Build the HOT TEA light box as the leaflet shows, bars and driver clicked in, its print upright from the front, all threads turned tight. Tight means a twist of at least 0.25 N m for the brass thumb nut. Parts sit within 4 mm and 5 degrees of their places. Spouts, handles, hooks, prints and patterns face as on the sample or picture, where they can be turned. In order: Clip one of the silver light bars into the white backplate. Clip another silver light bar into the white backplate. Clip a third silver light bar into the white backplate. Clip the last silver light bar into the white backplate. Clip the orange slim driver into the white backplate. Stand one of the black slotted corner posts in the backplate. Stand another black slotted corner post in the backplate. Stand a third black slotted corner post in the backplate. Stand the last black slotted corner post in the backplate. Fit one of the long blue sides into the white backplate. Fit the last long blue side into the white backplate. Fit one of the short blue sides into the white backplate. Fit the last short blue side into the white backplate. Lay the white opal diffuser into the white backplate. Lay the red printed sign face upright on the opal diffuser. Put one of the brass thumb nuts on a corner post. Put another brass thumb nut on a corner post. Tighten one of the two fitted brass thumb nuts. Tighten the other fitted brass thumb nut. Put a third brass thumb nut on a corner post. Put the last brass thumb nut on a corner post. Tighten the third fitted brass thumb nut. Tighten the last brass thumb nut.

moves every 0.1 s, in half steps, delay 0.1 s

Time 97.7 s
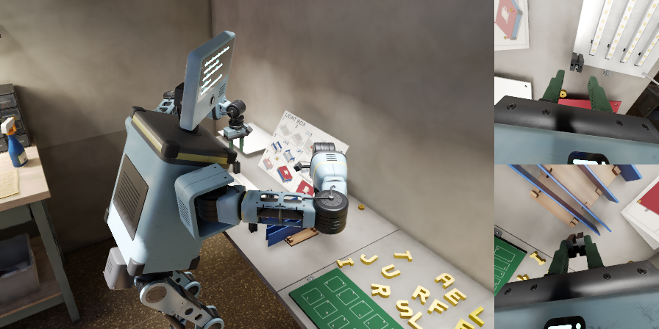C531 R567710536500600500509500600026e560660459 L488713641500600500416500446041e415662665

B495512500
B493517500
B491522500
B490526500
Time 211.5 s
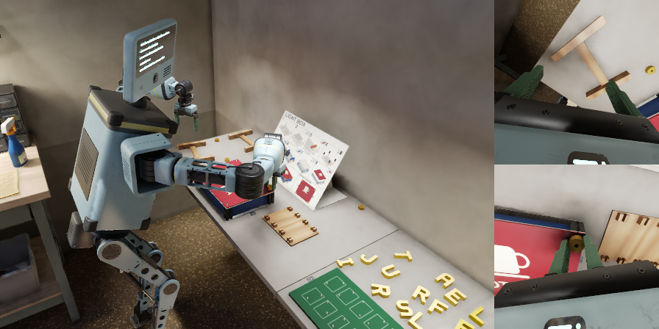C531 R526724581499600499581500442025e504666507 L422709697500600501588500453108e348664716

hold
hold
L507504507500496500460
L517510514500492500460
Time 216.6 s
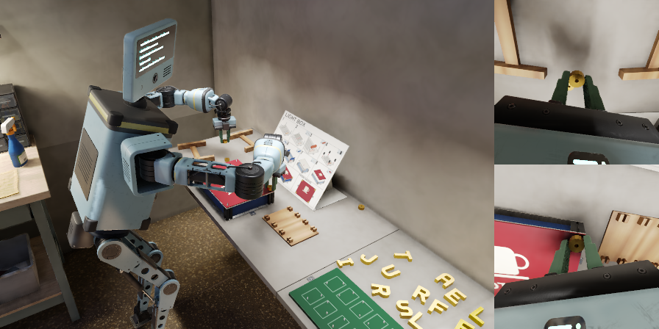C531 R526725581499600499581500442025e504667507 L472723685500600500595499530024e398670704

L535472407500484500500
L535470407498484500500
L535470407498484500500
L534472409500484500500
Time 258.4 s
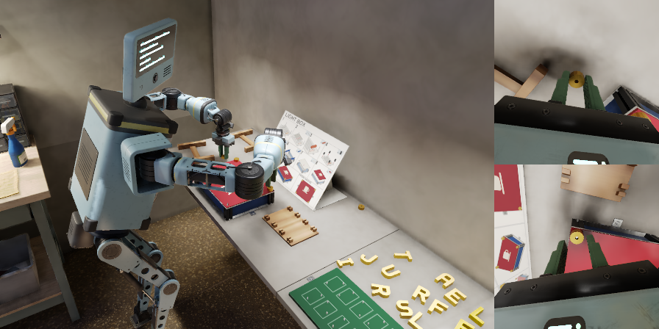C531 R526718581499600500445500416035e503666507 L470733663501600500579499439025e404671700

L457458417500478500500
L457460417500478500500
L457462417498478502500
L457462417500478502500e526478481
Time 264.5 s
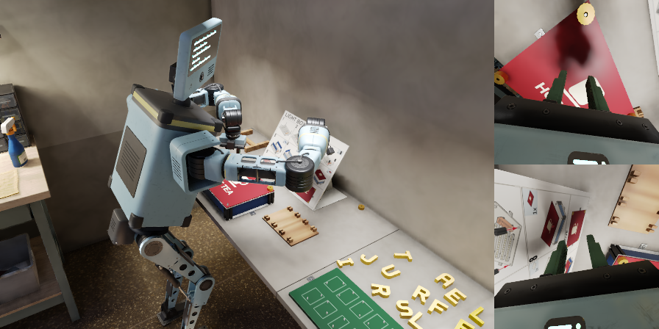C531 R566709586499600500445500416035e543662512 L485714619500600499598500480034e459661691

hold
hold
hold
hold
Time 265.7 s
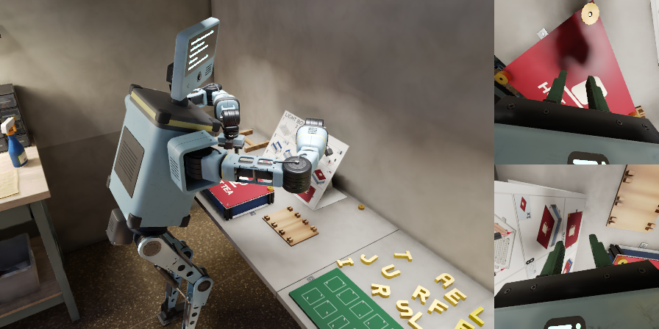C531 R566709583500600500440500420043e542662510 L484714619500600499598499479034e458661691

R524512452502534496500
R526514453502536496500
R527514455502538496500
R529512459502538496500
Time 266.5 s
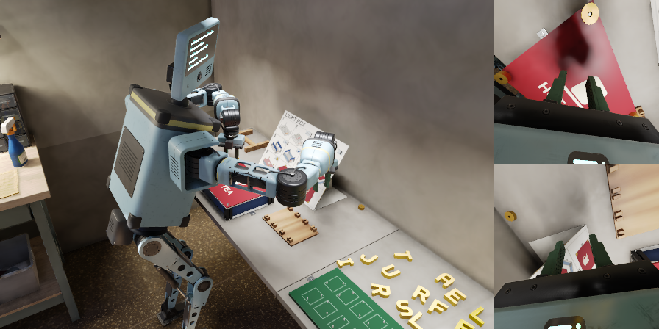C531 R577714565506600504408507461043e536665496 L484714619500600499598499479034e458661691

R531514475504536498500
R533512480504536496500
R534514484504536496500
R536512488506536497500
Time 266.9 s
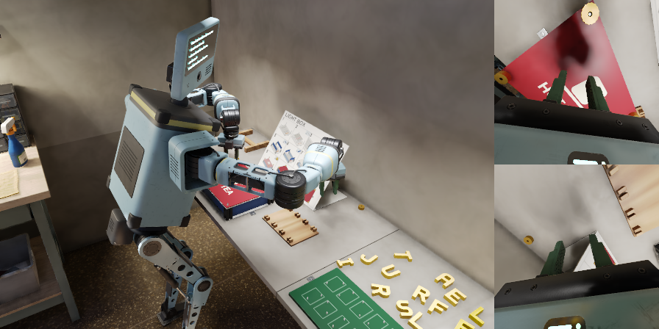C531 R584717560509599505401510488043e535665493 L484714619500600499598499479034e458661691

R535512492506536497500
R535512494506536499500
R535514496506536499500
R538514500506538497500
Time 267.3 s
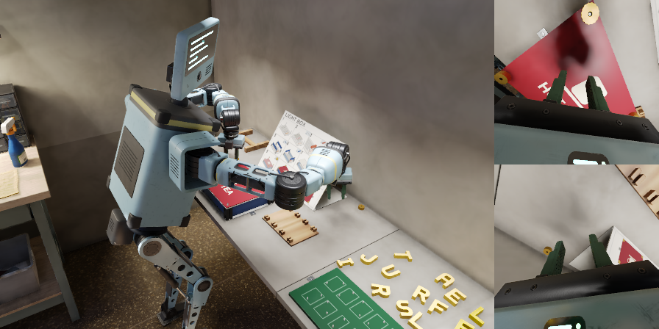C531 R592719557512599506402511515043e536666494 L484714619500600499598499480034e458661691

R540512505506536497500
R539510508508536499500
R539512510508536499500e511500525
R541514515508536499500
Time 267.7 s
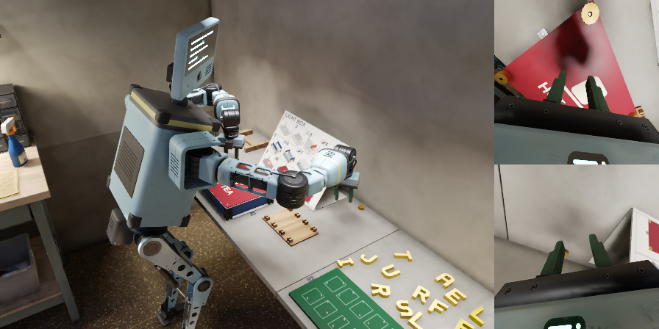C531 R600722558515599508410511542043e538668498 L484714619500600499598499480034e458661691

R540512517508536497500
R542512523508536497500
R543512525508536499500
R543512527508536499500
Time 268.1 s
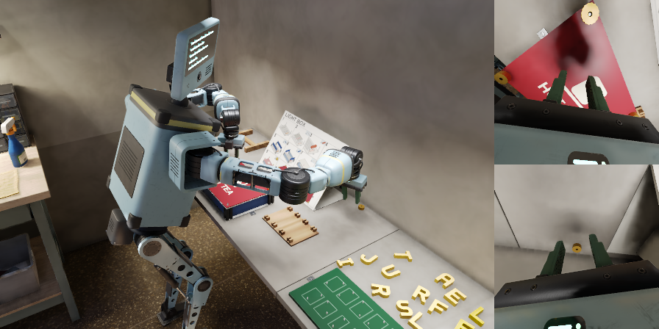C531 R609725562519598509425508565043e540669506 L484714619500600499598499479034e458661691

R545512531508536499500
R545514533508534499500
R540516535508532499500
R533520528508526499500
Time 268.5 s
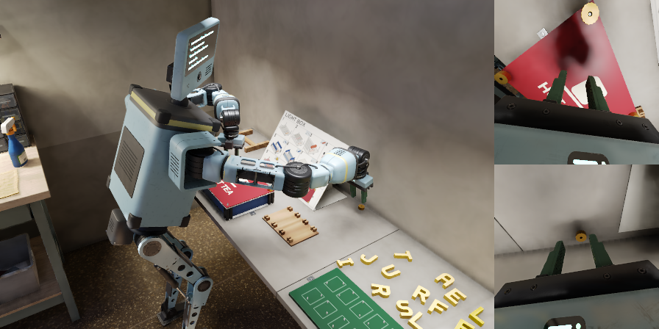C531 R618728568521597510445504583043e543671519 L484714619500600499598499479034e458661691

R526520521506520499500
R515518512502512498500
R507514507
hold
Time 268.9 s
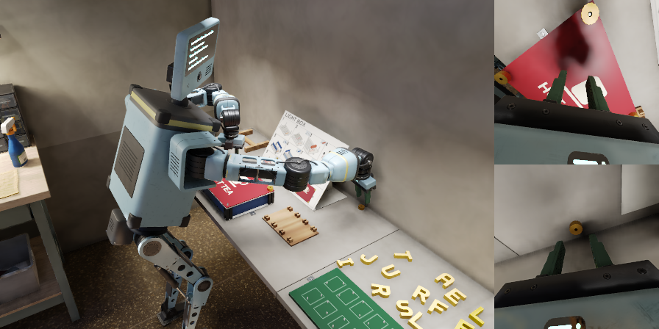C531 R624732573523597510458500591043e544673529 L484714619500600499598500479034e458661691

R500502500
hold
hold
R500506500
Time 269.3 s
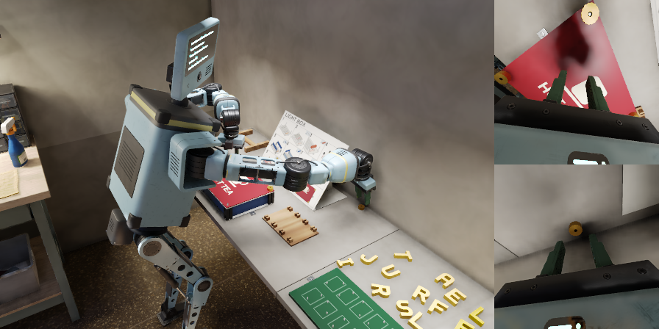C531 R624733573524597510458501591043e544674530 L484714619500600499598499479034e458661691

R500512500502500500500
R500522500
R500528500
R500534502
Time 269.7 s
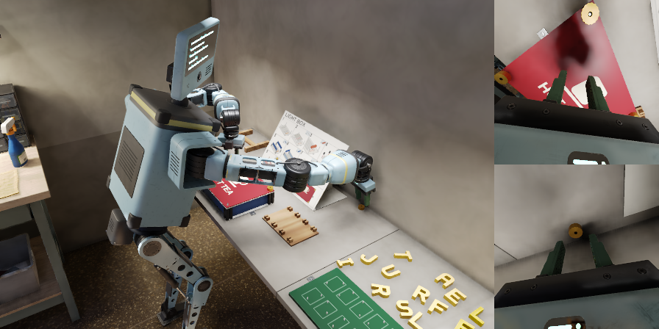C531 R624735573524597511458500591043e544675530 L484714619500600499598500479034e458661691

R500532500
R500526500
R500516500
hold
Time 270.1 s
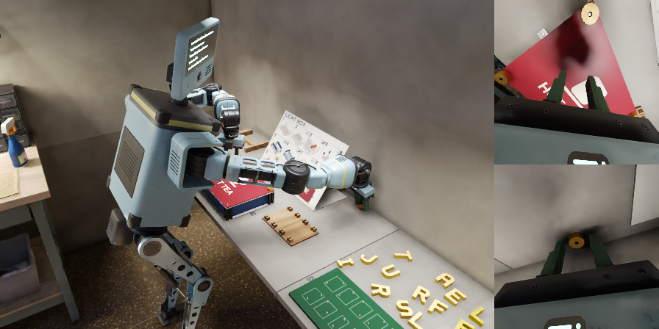C531 R624742573523597511458500591043e543678531 L484714619500600499598500480034e458661691

R500502500
R500500500500500500460
R500500500500500500460
R500500500500500500460
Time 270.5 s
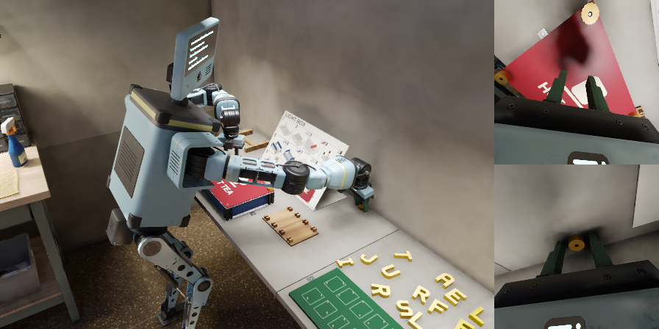C531 R624743573524597511458500591040e543679532 L484714619500600499598499479034e458661691

hold
hold
hold
R498492498
R496482498
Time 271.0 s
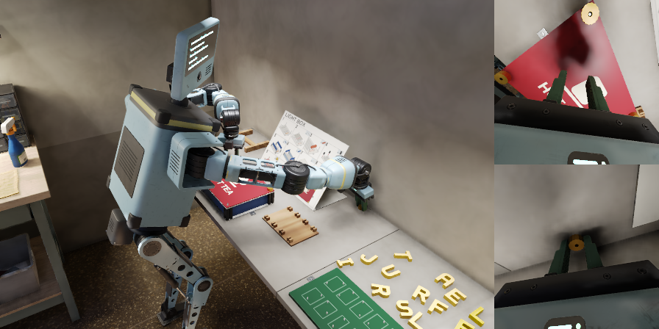C531 R624743573523597511458500591025e543678532 L484714619500600499598500479034e458661691

R487470492498494502500e503478470
R474462485496488504500
R459460471491482507500
R446462464489476511500
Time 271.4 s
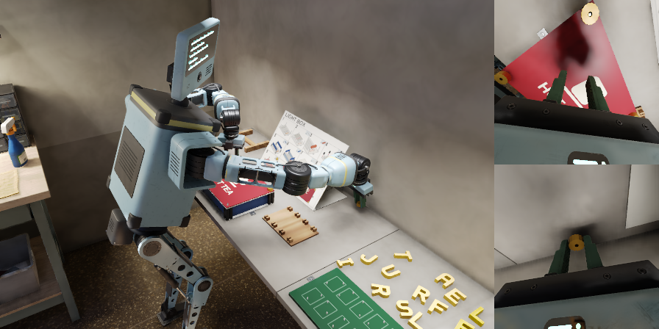C531 R620736571522597510453502588025e544675525 L484714619500600499598500479034e458661691

R436466461488470513500
R432468458490468515500
R431470456490468515500
R432470458490470515500
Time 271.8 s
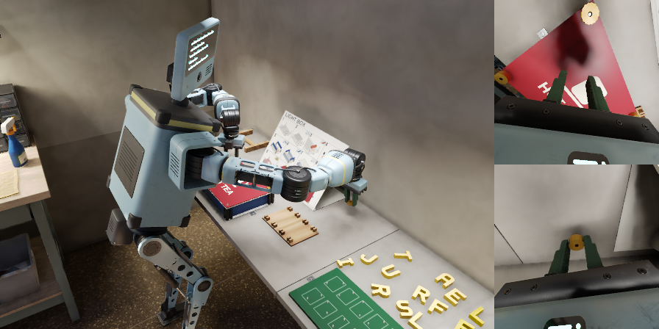C531 R607729562511599505435503576025e542671511 L484714619500600499598500479034e458661691

R440474463490472513500e485480454
R451478470493476511500
R466484478497484508500
R479492488497490506500
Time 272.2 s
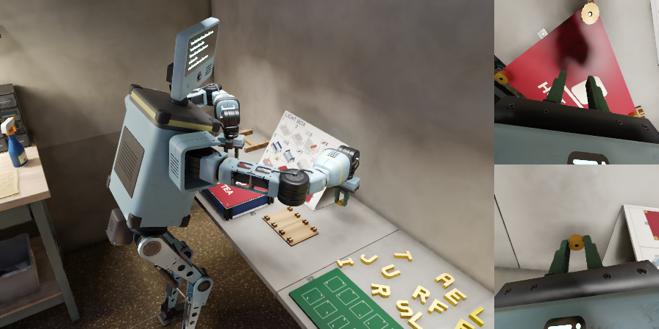C531 R595724555502600501422501562025e539668501 L484714619500600499598499479034e458661691

R491496495
hold
hold
B499500500
B492500500
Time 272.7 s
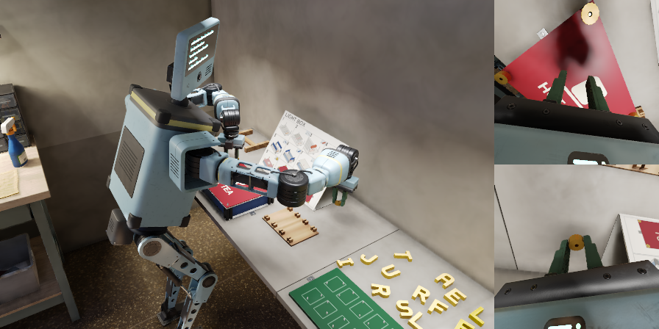C531 R593723554500600500420500560025e538667499 L484714619500600499598500480034e458661691

B480500500
B466499500
B454499500
B445499500
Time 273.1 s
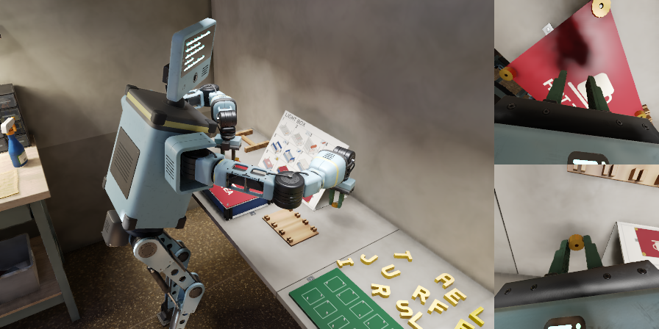C531 R587724550500600500420500560025e532667495 L478714615500600499598500480034e452661687

B439499500
B438498500
B441498500
B447499500
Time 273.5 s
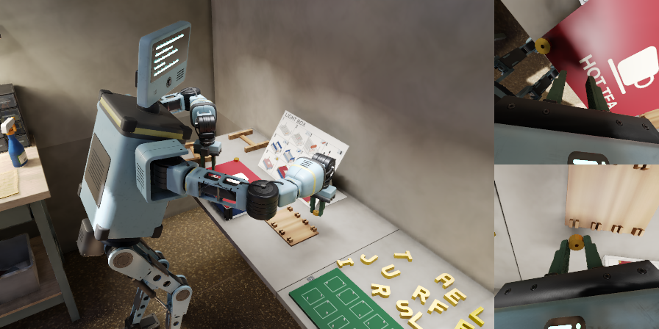C531 R566723536500600500420500560025e511667481 L456714601500600499598499479034e431661673

B456499500
B467500499
B481500500
hold
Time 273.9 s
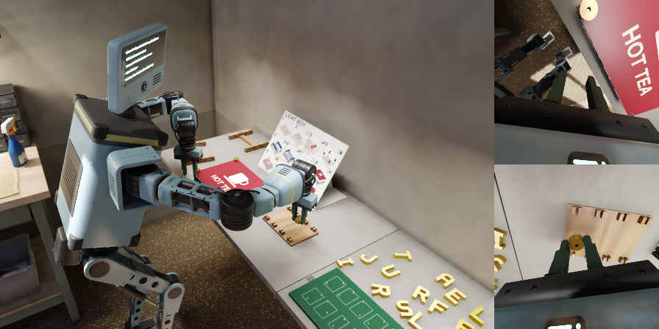C531 R549723524501600500420500560025e494667470 L440714589501600499598499479034e415661662

hold
hold
hold
hold
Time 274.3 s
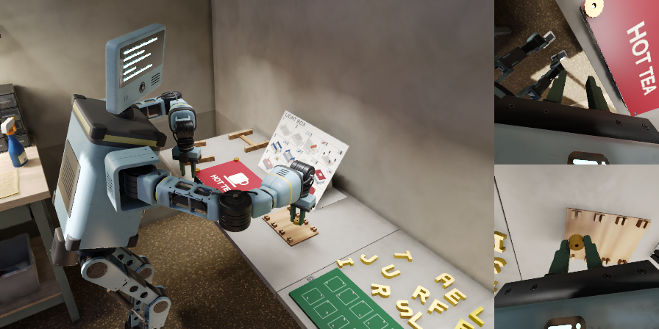C531 R549723524500600500420500560025e493667469 L439714589500600499598500480034e413661662

hold
hold
hold
hold
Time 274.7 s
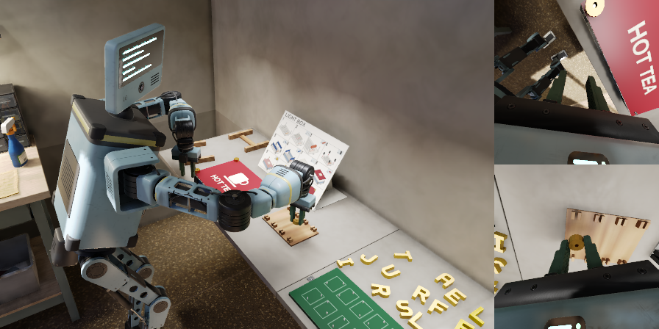C531 R548723524500600500420500560025e493667469 L439714589500600499598500479034e413661662

hold
R494498503500496500500
R485496506502492500500
R470494513504486502500
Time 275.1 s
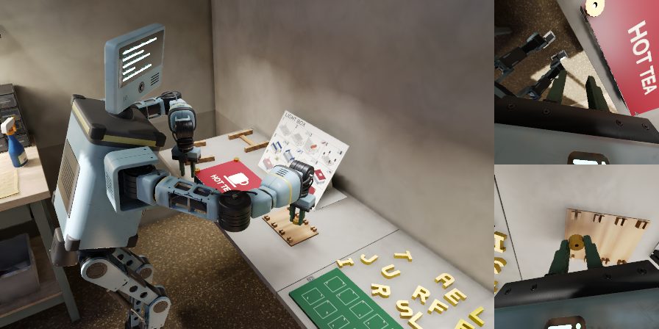C531 R548723524500600500419500559025e493667469 L439714589500600499598500479034e413661662

R458492519504478502500
R445488524506470503500
R437486527508466503500
R432486531507466505500
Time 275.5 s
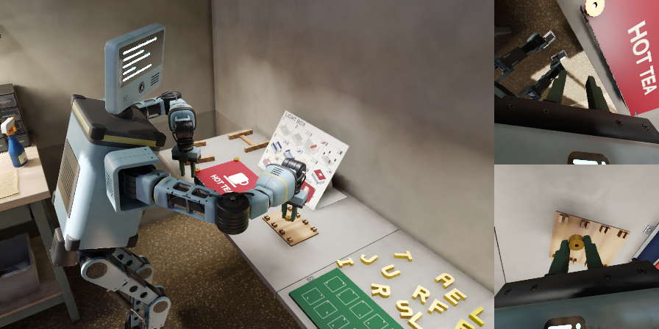C531 R539721528499600503411498546025e491667466 L439714589500600499598500479034e413661662

R432486531508466503500
R432486531508464503500
R432486531508464503500
R432486531508464503500
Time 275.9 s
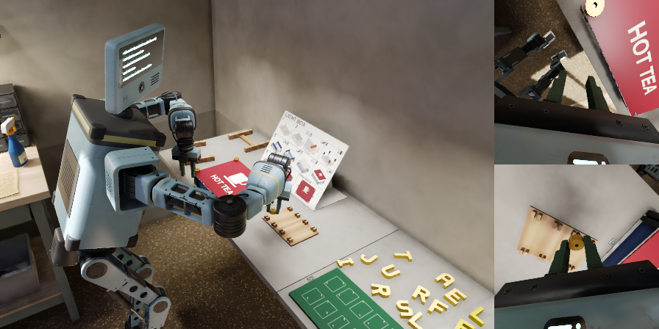C531 R525718534496600508402494521025e490667462 L439714589500600499598500479034e413661662

R432486531510464501500e497492494
R432486531510466501500
R432486529510466501500
R432486531510464499500
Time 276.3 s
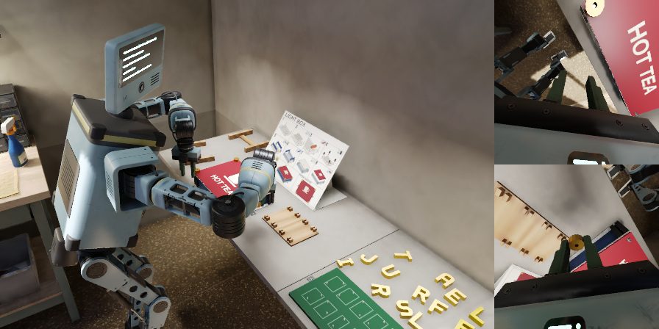C531 R510715541492599513400493494025e489666461 L439714589500600499598500479034e413661662

R432484531510464499500
R432486531510466499500
R434486531510466499500
R439492527510468499500
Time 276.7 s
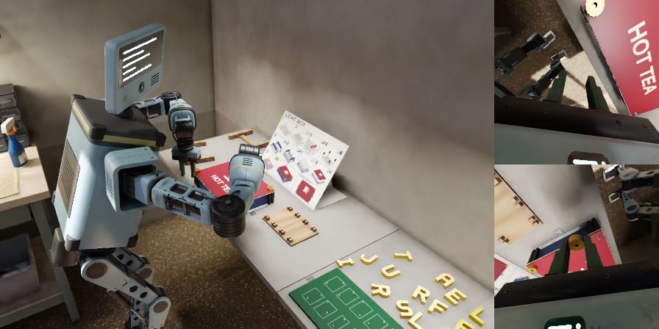C531 R495712548489598518405495468025e489666462 L439714589500600499598500479034e413661661

R445498522508472499500
R460506518506480499500
R474510513506486499500e502498502
R487512507
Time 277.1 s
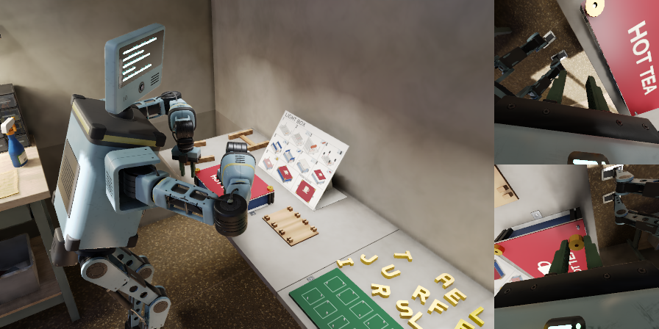C531 R484712553486597521414499450025e491667464 L439714589500600499598500479034e413661662

R496510502
hold
R500502500
hold
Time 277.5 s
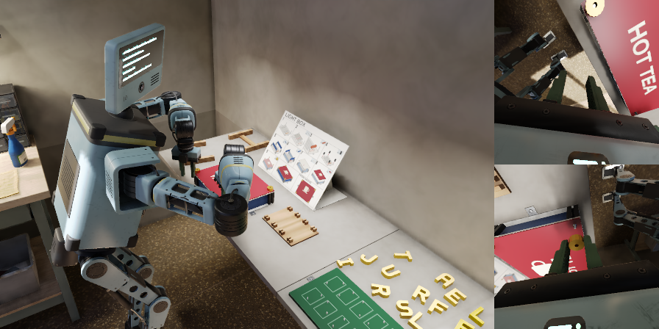C531 R482714554486596522415500447025e491667464 L439714589500600499598500479034e413661661

hold
R500506500
R500512500
R500522500
R500528500
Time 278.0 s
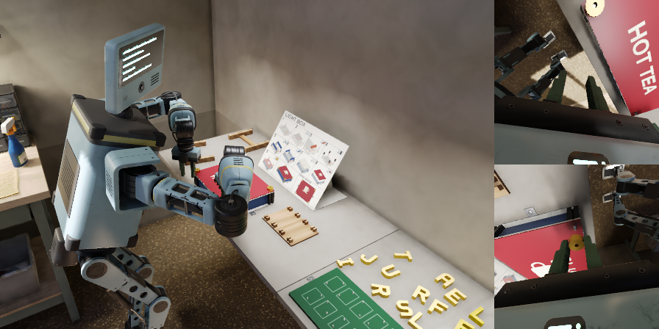C531 R482716554486596522415500447025e491668464 L439714589500600499598500479034e413661661

R500528500498500500500
R500524500
R500518500
R500514500
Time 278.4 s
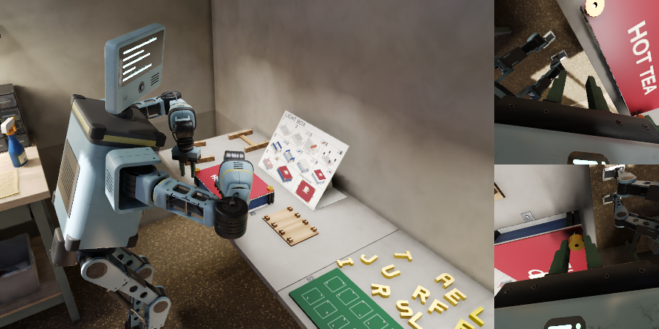C531 R482721554486597522415499447025e491670464 L439714589500600499598500479034e413661661

R500512500
R500512500
R500508500
R500506500
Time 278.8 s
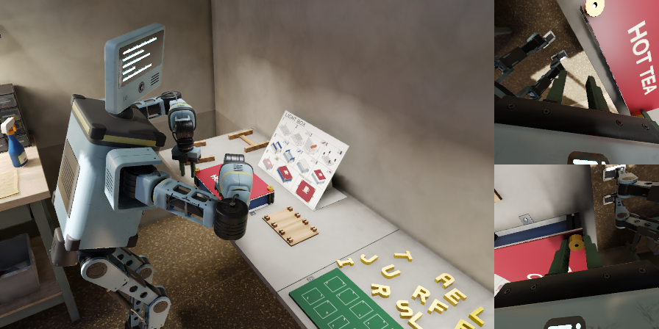C531 R482724554486597522415500447025e490671464 L439714589500600499598500479034e413661661

hold
hold
L503500508500498500503
L506502521500496500500
L510502539500490500500
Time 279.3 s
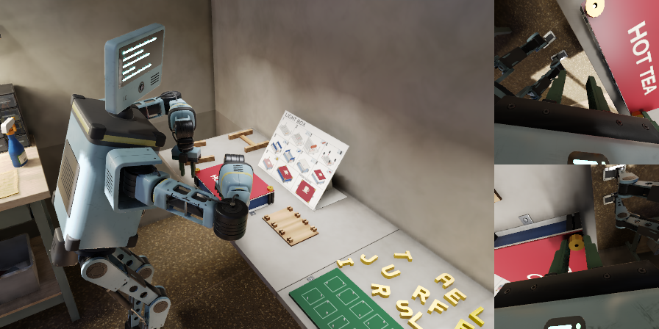C531 R482724554486597522415500447025e490671464 L439714589500600499598499480037e413661662

L514502558500486500500
L518504574502484500500
L519508581502482500500
L516510570502484500500
